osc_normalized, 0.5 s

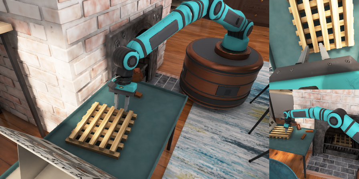R 76 -1136 525, 12 -21 -97, -86 -51 1, 34. Base. Camera 574 -1521 1100, -58 54 -60, 66 75 3

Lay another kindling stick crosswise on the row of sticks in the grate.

[0.004, -0.008, -0.001, 0.003, -0.009, -0.006, 0.38, 0.000, 0.000, 0.000]
